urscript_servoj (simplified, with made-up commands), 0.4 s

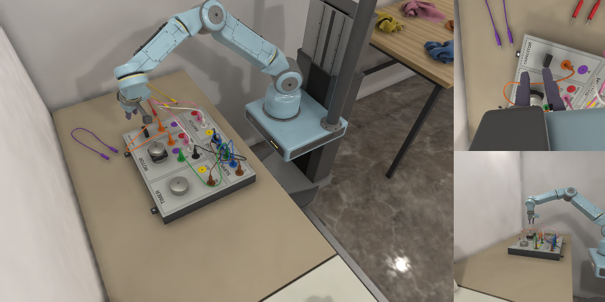R joints 22 44 44 74 -76 87 65, 682 -46 175, 15 -30 -94, -89 -46 0, 20. Torso joints 428. Base. Camera 796 850 918, -32 -59 -74, -87 49 -2
servoj([0.3862, 0.7607, 0.7629, 1.2918, -1.3206, 1.5135, 1.1367])
rq_move(185)
set_torso([0.428])
set_base([0.000, 0.000, 0.0000])

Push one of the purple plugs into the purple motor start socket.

servoj([0.2850, 0.9966, 0.6951, 0.8525, -1.3239, 1.6566, 0.8723])
set_base([0.000, 0.000, -0.0002])
